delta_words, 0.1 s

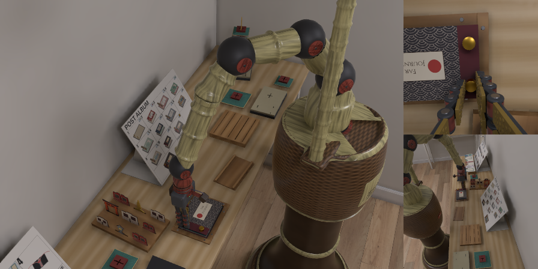R -78 1398 1075, 1 100 0, -42 0 -91, 16. Base. Camera 1447, -1 67 74, 100 1 0

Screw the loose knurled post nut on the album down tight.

R near 1 cw 28 close 7 B500500500
